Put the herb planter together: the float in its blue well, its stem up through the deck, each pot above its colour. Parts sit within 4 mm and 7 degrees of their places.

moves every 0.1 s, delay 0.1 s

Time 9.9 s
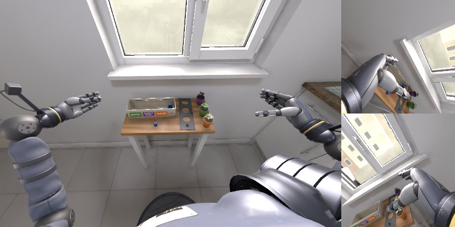C548 R589574330420526555551480584096t515488623i521606624m504606625r487607622l472604602e601608215 L425578343582509557555458428096t515512623i521394624m504394625r487393622l472396602e413623244

hold
B501500496
B502500486
B505500472
R501500500 L501500501 B507500458
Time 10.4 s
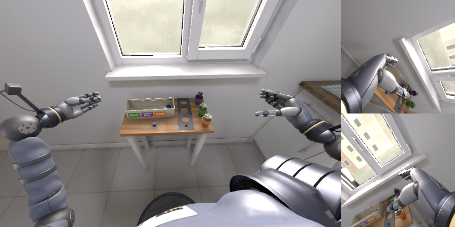C548 R589574330420526555551480584096t515488623i521606624m504606625r487607622l472604602e601608216 L425578343582509557555458428096t515512623i521394624m504394625r487393622l472396602e413623243

B509500447
R501501500 B511499437
R501500499 L501500500 B513499430
L501500501 B513499426
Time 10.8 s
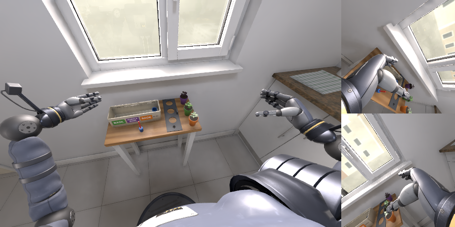C548 R589574330420526555551480584096t515488623i521606624m504606625r487607622l472604602e601608217 L425578343582509557555458428096t515512623i521394624m504394625r487393622l472396602e413623241

R501500500 L501500501 B513499426
B513499426
B513499429
B512499435
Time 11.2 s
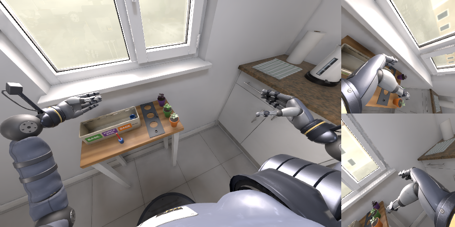C548 R590574329420526555551480584096t515488623i521606624m504606625r487607622l472604602e601608217 L425578343582509557555458428096t515512623i521394624m504394625r487393622l472396602e413623241

B510499445
R499500500 B508500456
B505500468
R499499500 L499500498 B503500481
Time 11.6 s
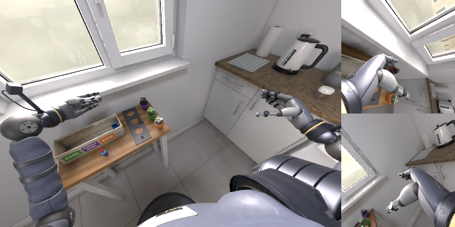C548 R589574329420526555551480584096t515488623i521606624m504606625r487607622l472604602e600608216 L425578343582509557555458428096t515512623i521394624m504394625r487393622l472396602e413623242

L498500498
R498500500
hold
R500500500
